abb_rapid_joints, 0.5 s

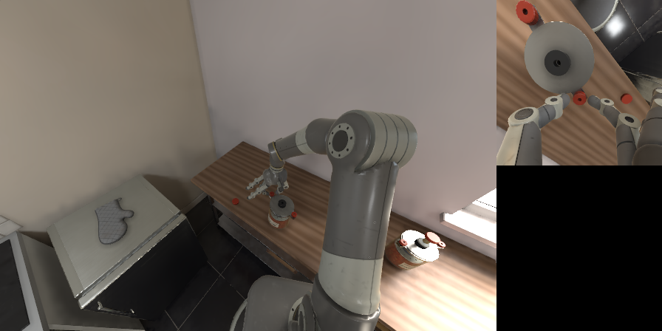R joints 0 30 20 108 -27 52 -94, 562 140 181, 0 0 -100, -28 96 0, 32, tips 0 -29 175, 30 124 157, 0 26 178, -30 125 157. Torso joints 899. Base. Camera 22 171 882, 71 13 -69, 18 -98 0
MoveAbsJ [0.4,30.1,19.6,107.6,-27.5,52.0,-93.6], vmax, fine, tool0;
g_MoveTo 31.6;
Set_thumb [0.0,-29.1,175.4];
Set_index [30.3,124.3,157.3];
Set_middle [0.0,25.8,177.9];
Set_ring [-30.3,124.7,156.8];
Set_torso [899.3];
Set_base [0.0,0.0,0.0];

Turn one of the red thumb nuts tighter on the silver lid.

MoveAbsJ [0.2,30.3,19.3,107.8,-27.3,51.4,-92.7], vmax, fine, tool0;
g_MoveTo 3.6;
Set_thumb [0.0,-1.3,165.0];
Set_index [30.3,116.2,163.8];
Set_middle [0.0,-14.7,159.0];
Set_ring [-30.3,117.0,163.5];
